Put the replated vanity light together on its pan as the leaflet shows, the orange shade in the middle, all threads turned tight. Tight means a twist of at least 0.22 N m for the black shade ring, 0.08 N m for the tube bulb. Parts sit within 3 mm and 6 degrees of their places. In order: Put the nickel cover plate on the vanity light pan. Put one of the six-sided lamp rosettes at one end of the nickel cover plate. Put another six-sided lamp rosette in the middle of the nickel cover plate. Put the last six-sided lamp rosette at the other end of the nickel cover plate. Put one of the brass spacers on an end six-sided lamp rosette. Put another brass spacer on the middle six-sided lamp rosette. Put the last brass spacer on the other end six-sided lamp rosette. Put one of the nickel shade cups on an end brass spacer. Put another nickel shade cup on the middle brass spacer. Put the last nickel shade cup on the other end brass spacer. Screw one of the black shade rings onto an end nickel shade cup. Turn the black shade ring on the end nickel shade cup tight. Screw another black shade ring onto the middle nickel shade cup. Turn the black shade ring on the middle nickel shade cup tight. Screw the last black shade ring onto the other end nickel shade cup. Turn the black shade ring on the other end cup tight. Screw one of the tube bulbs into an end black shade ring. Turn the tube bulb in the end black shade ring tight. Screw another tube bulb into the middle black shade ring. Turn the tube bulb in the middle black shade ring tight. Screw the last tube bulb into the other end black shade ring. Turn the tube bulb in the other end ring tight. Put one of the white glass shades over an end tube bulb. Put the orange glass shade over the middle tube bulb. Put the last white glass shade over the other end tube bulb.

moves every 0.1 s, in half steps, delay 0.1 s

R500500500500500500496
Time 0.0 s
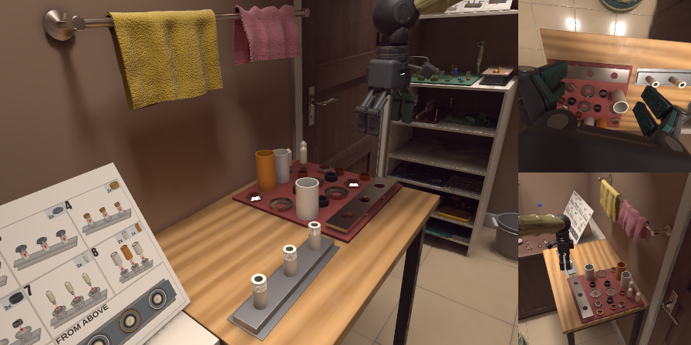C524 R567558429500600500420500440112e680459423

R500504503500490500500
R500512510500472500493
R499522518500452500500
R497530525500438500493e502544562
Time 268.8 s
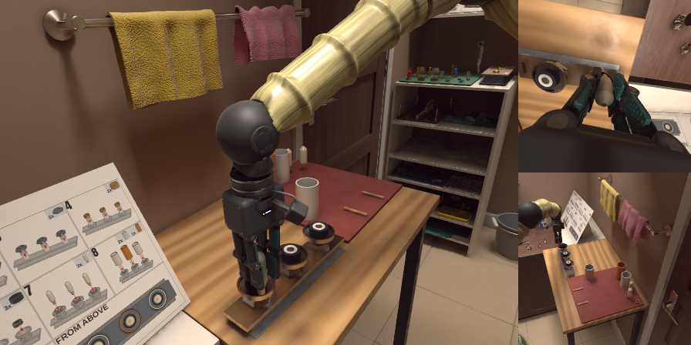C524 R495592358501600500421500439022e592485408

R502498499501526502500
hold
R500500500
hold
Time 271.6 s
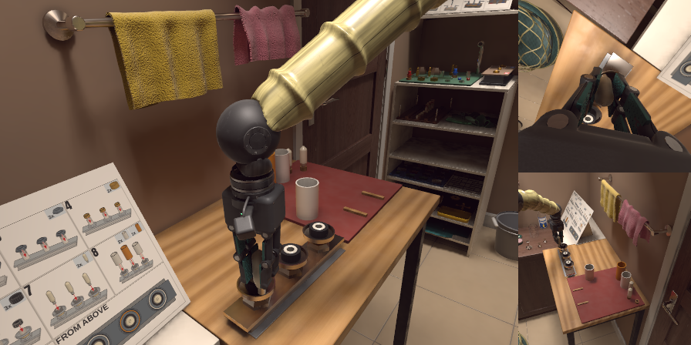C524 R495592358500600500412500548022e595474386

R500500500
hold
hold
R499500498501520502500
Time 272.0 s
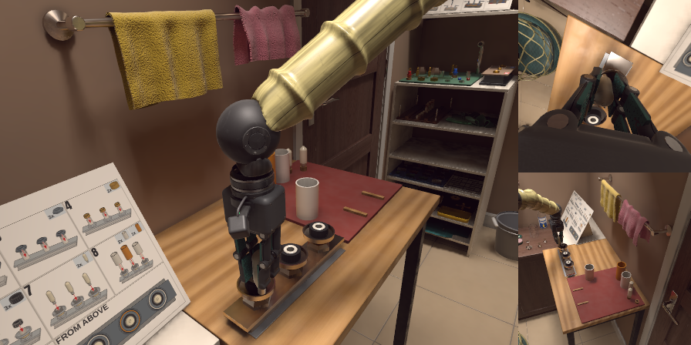C524 R495592358500600500416501555022e595473384

R500500500501540502500e503490470
R502498499500546500500
R502498499500544500500
R499500498500526500500
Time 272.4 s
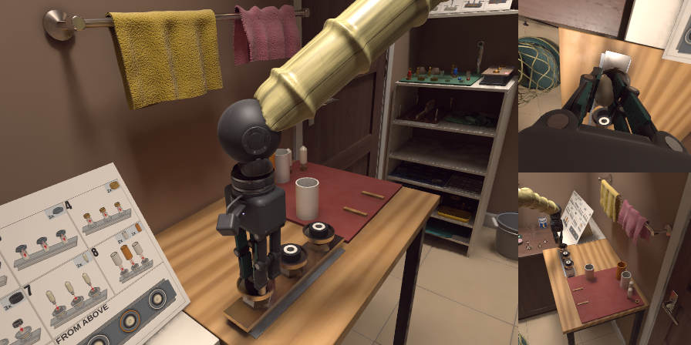C524 R495592358500600500435500576022e595471379

hold
R500500500
R500500500500500500500
hold
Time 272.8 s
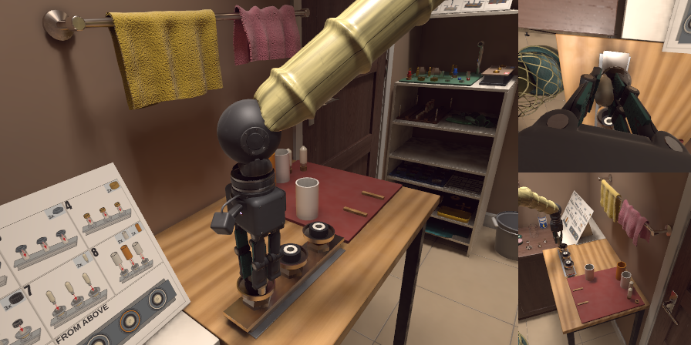C524 R495592358500600500441500581022e596471376

hold
hold
hold
R500484500
R500468500500498500500e511490509
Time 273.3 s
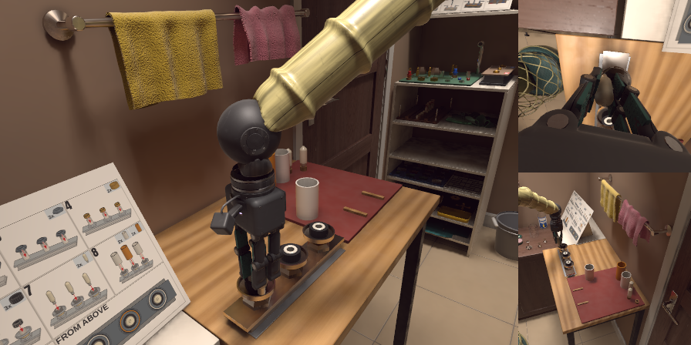C524 R495592358500600500441500581022e595471376

R501468502500486500500e510494518
R501480504499472498500e506500525
R499492502499454498500e499508538
R499496502502438499500e498512549
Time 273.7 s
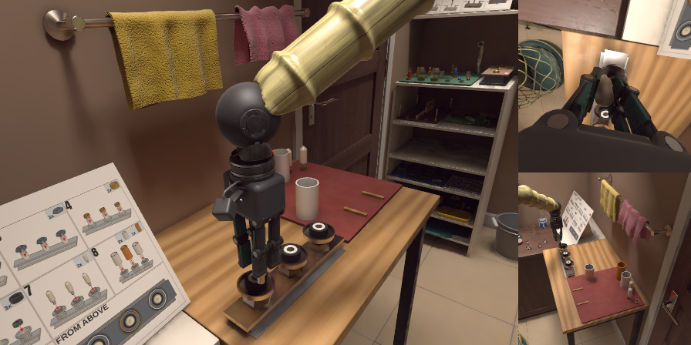C524 R495586358500600500432500574022e597469379

R499498504502430499500
R499500504500430500500
R499502504500430500500e496520556
R499502504500430500500
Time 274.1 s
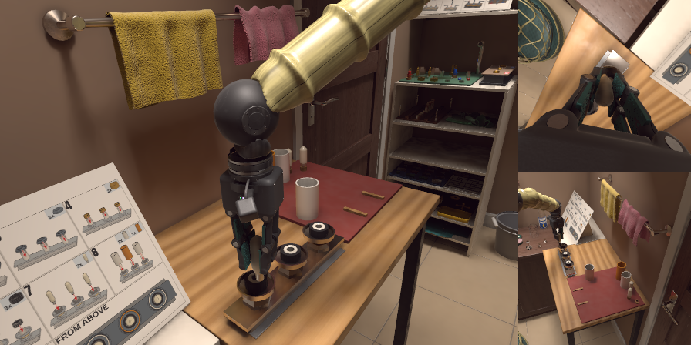C524 R494585359500600501405500531022e597473389

R499500504500428500500
R499500502500428500500e494526550
R499500502500428500500
R497502505500430500500e491530547
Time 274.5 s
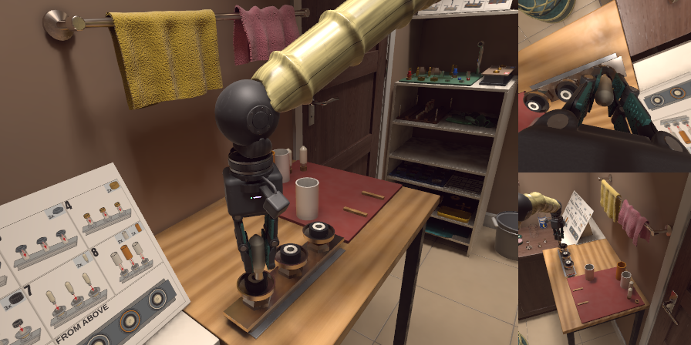C524 R494585360499600501403499476022e596478401

R499502504502430499500
R499502504502428499500e494530543
R499500504500428500500
R499500504500428500500
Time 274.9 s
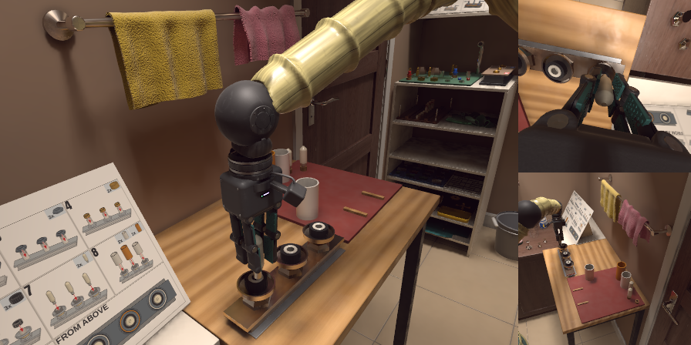C524 R494586361499600501429500429022e594484411

R499502504500428500500e493534540
R499502502500428500500
R497502505500430500500e494536537
R499500502500430500500
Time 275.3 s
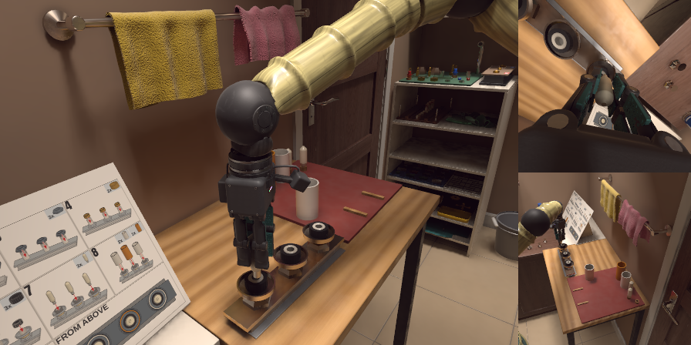C524 R493586362498600500478500402022e593491420

R499500502500428500500
R499502502500428500500e493536533
R499502502498428501500
R499502504498428499500
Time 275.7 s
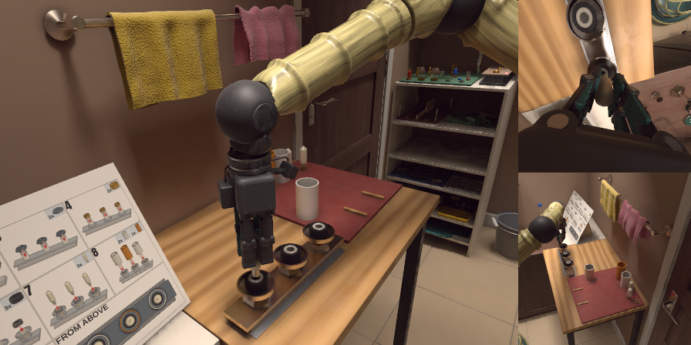C524 R493586362498600499532500405022e592498427

R499500504500428500500e495534525
R499500502500428500500
R499502502500428500500e494534521
R499500504500430500500
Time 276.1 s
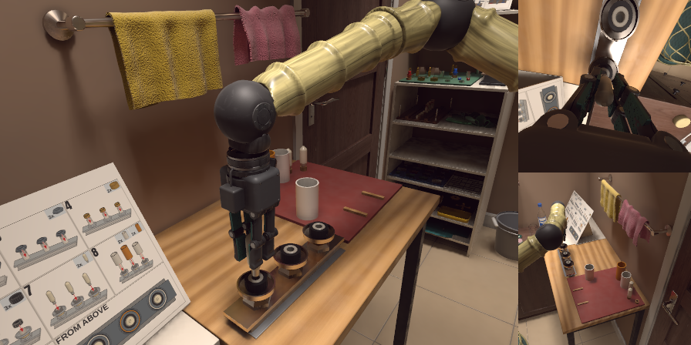C524 R493586363499600497577499437022e591506432

R499500504500436500500
R499498502498444501500e493526512
R500502500499456498500
R501502502499470498500
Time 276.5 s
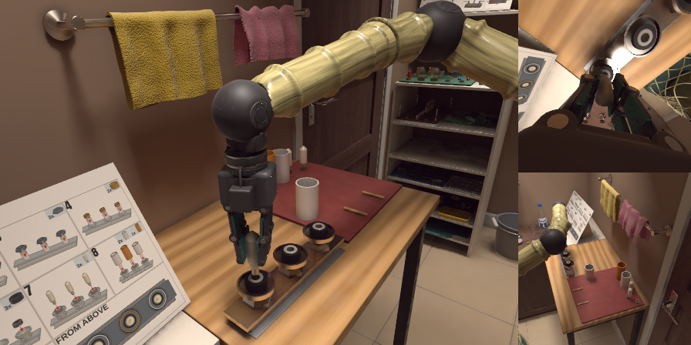C524 R492586364500600497598499481022e590512436

R500500500500484500500
hold
hold
hold
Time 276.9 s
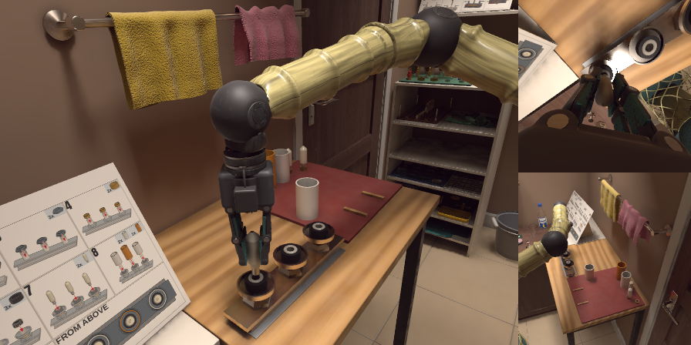C524 R493586365501600497600499496022e589513436

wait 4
R499502498
R499506496502500501500
R499508496
R501508498
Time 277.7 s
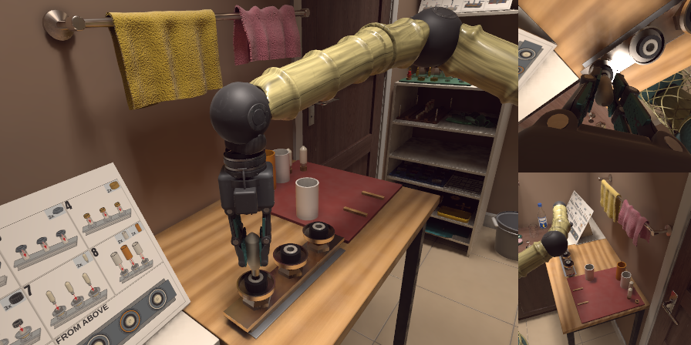C524 R492587364501600497600499495022e589513436

R500510500e499508504
R500510500e497510505
R500510500e497508503
R500510500
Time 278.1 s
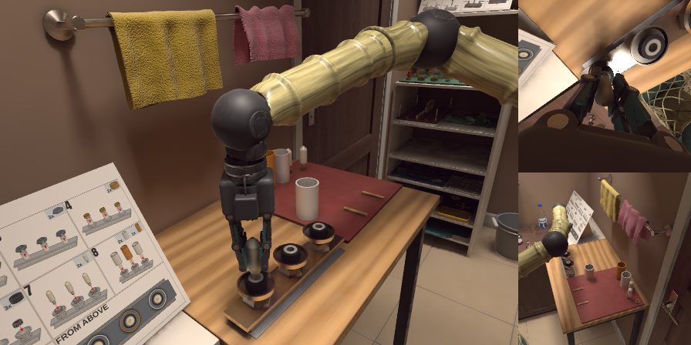C524 R492589364500600498600499495022e588515436

R500510500
R499510498
R499512498
R500500500
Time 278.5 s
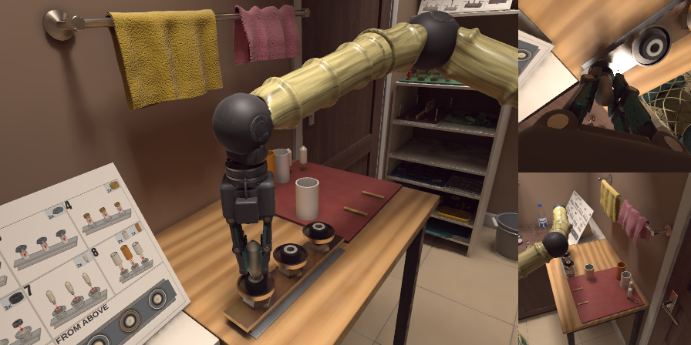C524 R492590364500600498600500495022e588515436

hold
hold
hold
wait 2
R499502498502530499500
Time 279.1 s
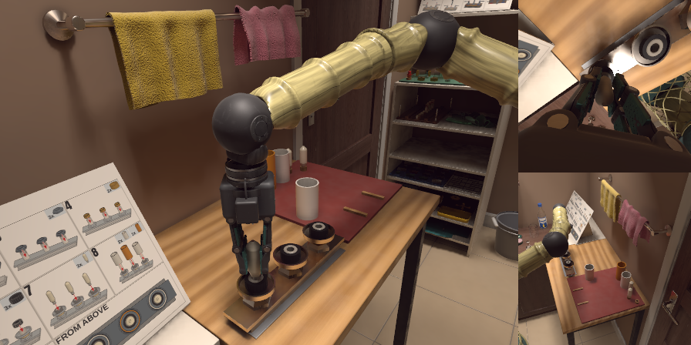C524 R492590364500600498600500495022e588515436

R501504498502562499500e505476488
R501504498500584500500
R501504498500600500500e506464479
R501504498500606500500
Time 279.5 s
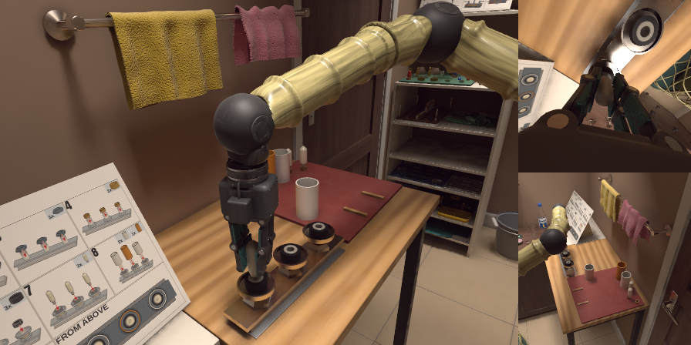C524 R493590364499600498590500456022e589510434

R501504498502604499500e505458469
R501504496502606499500
R501504496500606500500e505454461
R501504496500606500500
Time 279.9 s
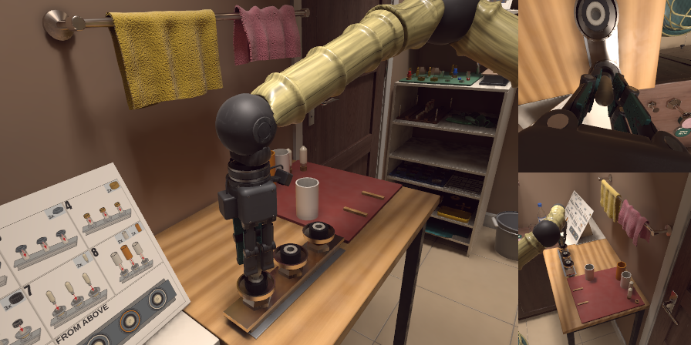C524 R493590364498600499530500405022e591500427

R499504496500608500500e504456451
R499502496500610500500
R499502496500614500500e503456441
R499502496500616500500
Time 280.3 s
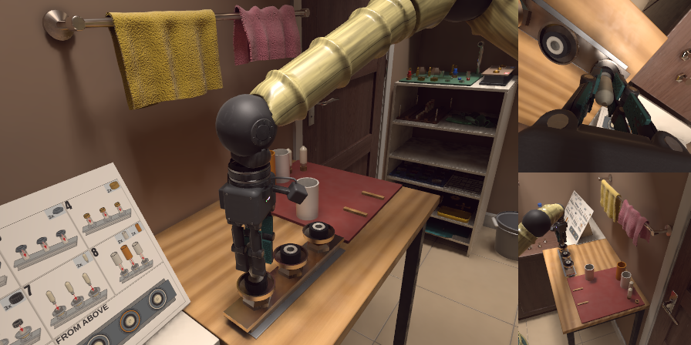C524 R493591364498600500450499413022e592490417

R497502497500616500500e502458430
R497502497502616499500e500462429
R497502497502618501500
R497502497502608501500e502468424
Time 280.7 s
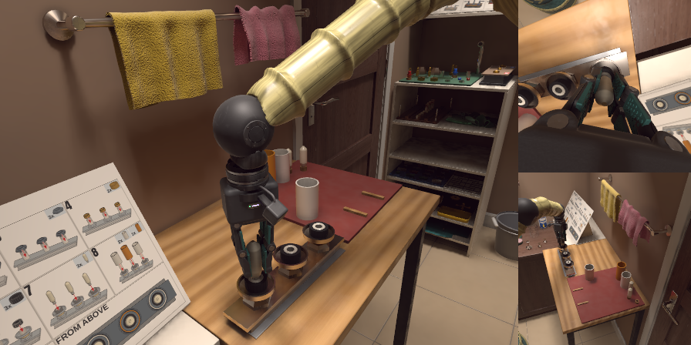C524 R492591364500600501401500485022e593481403

R497502497502590499500
R498500499500564500500
R498500499501532502500
hold
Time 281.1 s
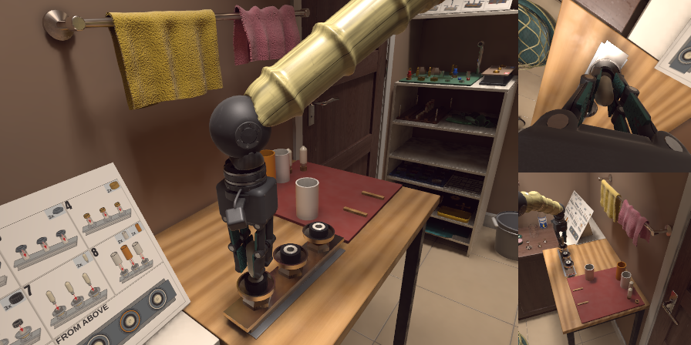C524 R492591364501600502414500551022e594475389

hold
R500500500500500500500
hold
hold
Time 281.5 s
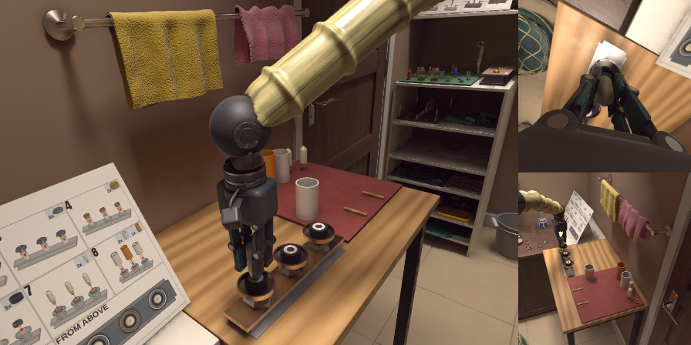C524 R492591364501600502416500555022e594475388

hold
R500500500500496500511
R499500498500476500500
R499500498500452500500
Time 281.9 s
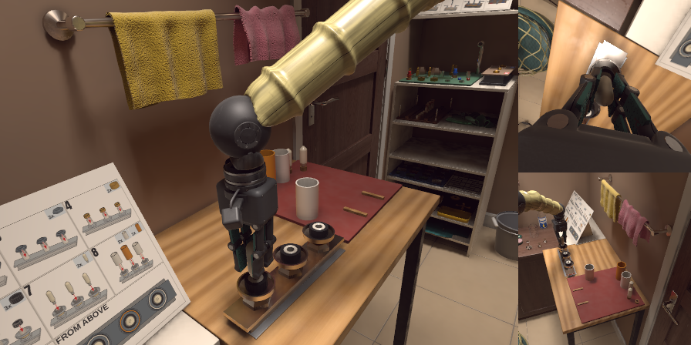C524 R492591364501600502414500552028e594475388

R499500498500422500500e500520554
R502500499500396500500
R502498501500386500500e499536580
R502496499498384499500
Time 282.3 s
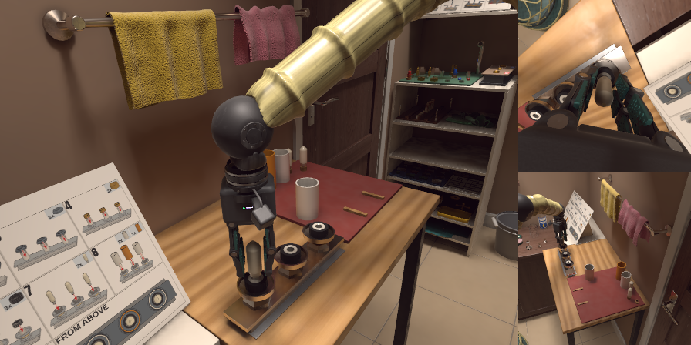C524 R492591363500600502401500489033e593479399

R501498502498384499500e495544573
R501500502499384498500e493546567
R500498500499386498500
R500498500499390498500e493548552
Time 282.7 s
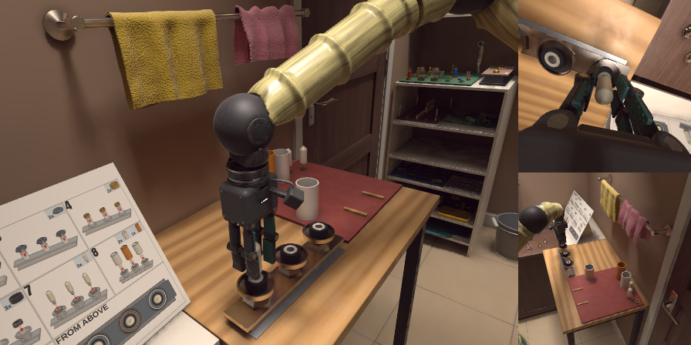C524 R493590364499600501446500416033e592488415

R500498500499390498500
R498498501499394498500e491546540
R500498500500396500500e493546538
R500498500500396500500
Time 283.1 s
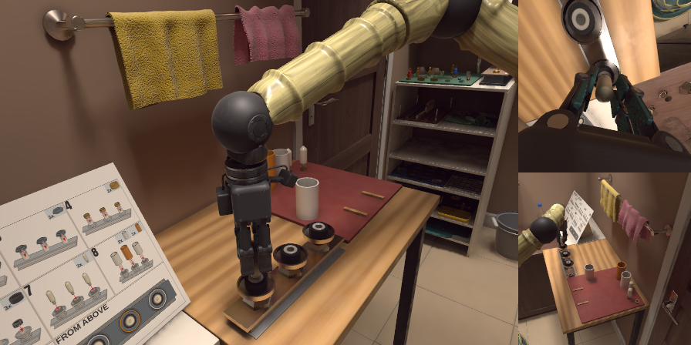C524 R492589364500600500526500403033e591499425

R499498498500394500500e490542528
R499500498500394500500
R500504500501394498500e490544524
R500502500502396499500
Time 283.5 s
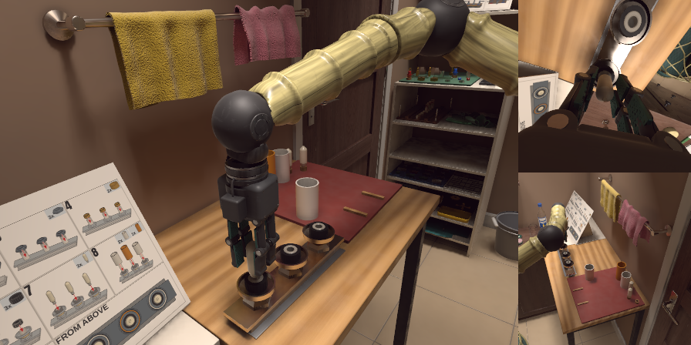C524 R492589364500600500588500453033e589508432

R500500500500396500500e494538521
R500498500499394498500
R500502500499394498500e493540517
R499500498500396500500
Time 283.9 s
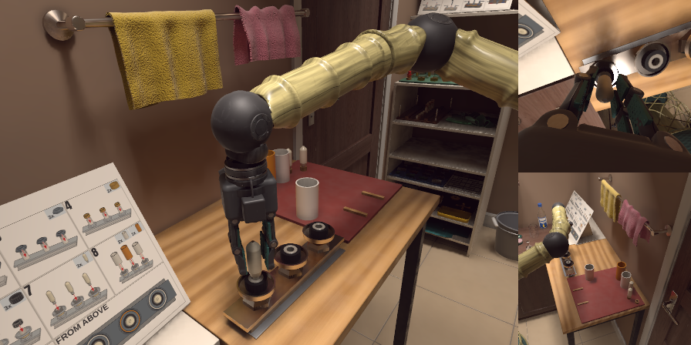C524 R492589364500600500595500531033e588516436

R499502498500398500500e493534512
R499500498500400500500
R500502500499398498500e495532510
R500500500500406500500
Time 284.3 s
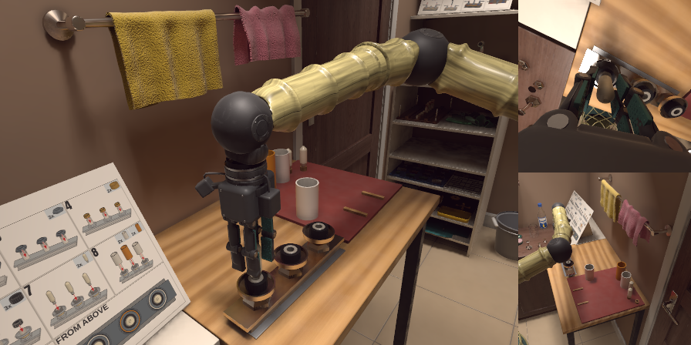C524 R492589364500600500545500589033e586523439

R502500499500426500500e496524507
R502498499500450500479
R499500498500476500500
hold
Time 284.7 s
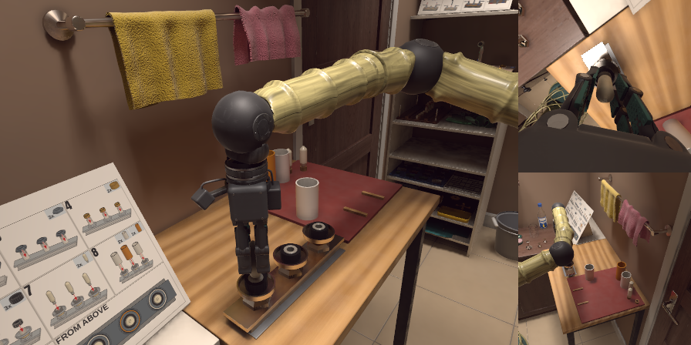C524 R492589364500600500497500600024e586528441

hold
hold
hold
R500500500500542500500e501492498
R500500500500582500500
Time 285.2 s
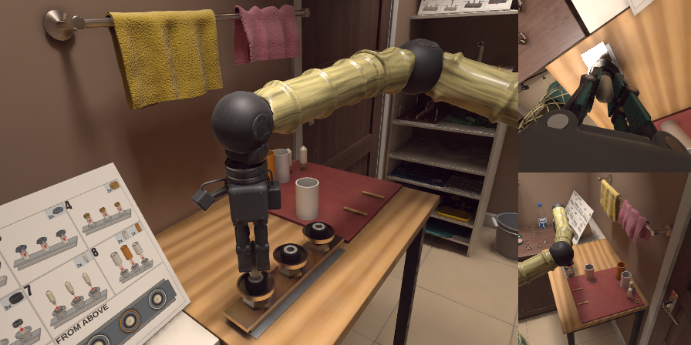C524 R492589364500600500501500600021e585528440

R499500498500598500500e503474491
R499500498500600500500
R499500498500600500500e505470490
R499500498501602502500e505472490
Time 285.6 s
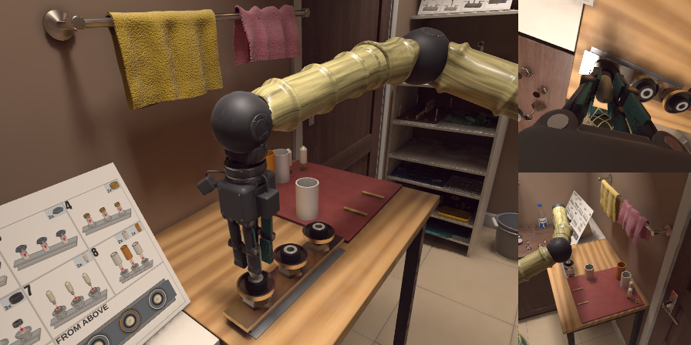C524 R492589364500600500568500573021e586523439

R499500498501602502500
R499500498501604502500e506466484
R499500498501604502500
R499500498501604502500e507462481
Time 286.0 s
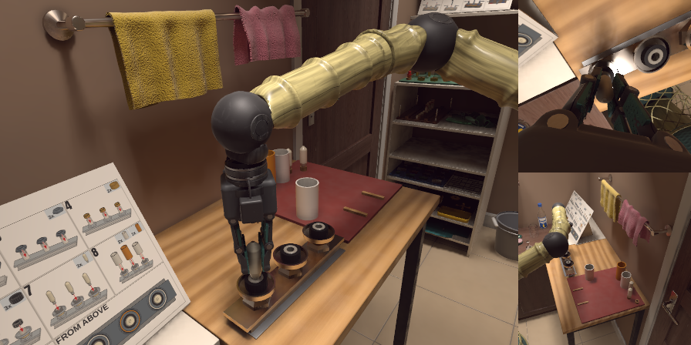C524 R492589364500600500600500502021e588516436

R499500498501606502500e504464480
R499500498501606502500
R499498498501606502500e507458473
R499498498502606499500
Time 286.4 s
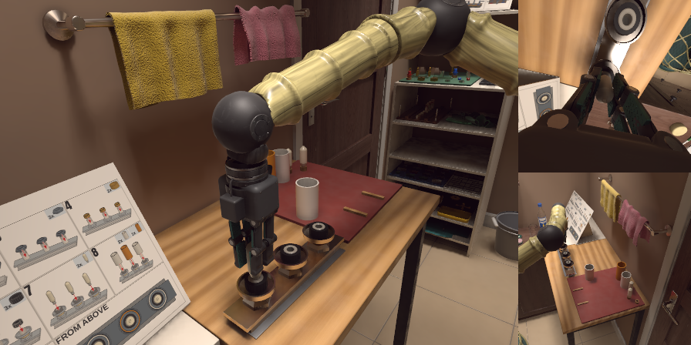C524 R492589364500600499570500429021e589507432

R499498498502606499500e507458467
R499498498502606501500
R499498498501608502500e507456462
R499498498502610501500
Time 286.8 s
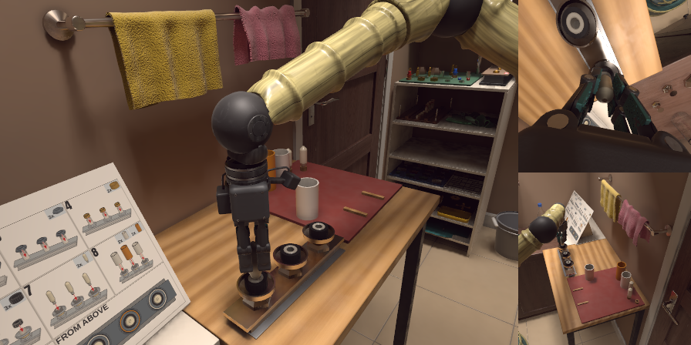C524 R493590364500600500496500400021e591498425

R499498498502610499500e508452452
R499498498500612500500
R500496500500614500500e508454443
R500496500502616499500e508456437
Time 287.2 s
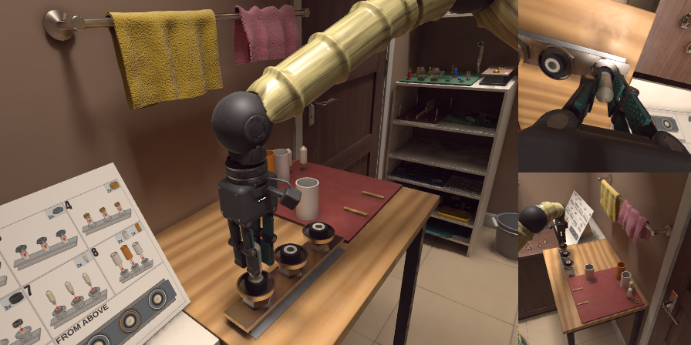C524 R492590364500600499422499438021e593488414

R500496500502616499500e508456431
R500496500502612499500e507458427
R502496499504604499500e506462429
R502496499504580499500
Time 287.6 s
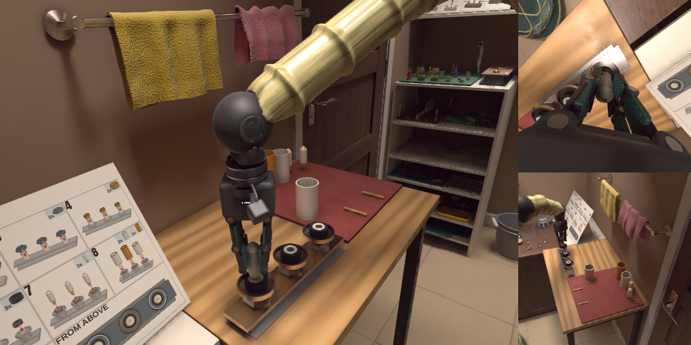C524 R492590364500600499402500519021e594479401

R500496500502538499500
hold
hold
R502496499500460500511
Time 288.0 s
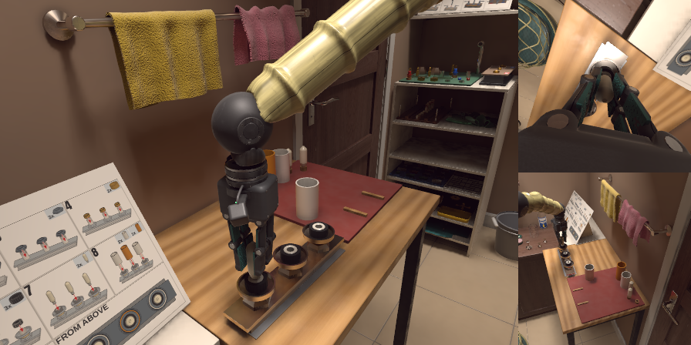C524 R492590364500600500410500544021e594476393

R502496499500418500500e498524555
R501498502500396500500e494536571
R499502502500386500500e491544574
R499502498500384500500
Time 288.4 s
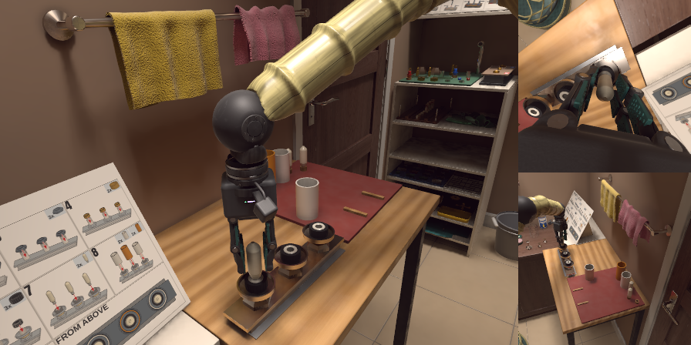C524 R492589364500600500401500483033e594480403

R499502498500386500500e491546561
R500500500500386500500e491550559
R501502502502388499500e491548553
R500502500502390499500
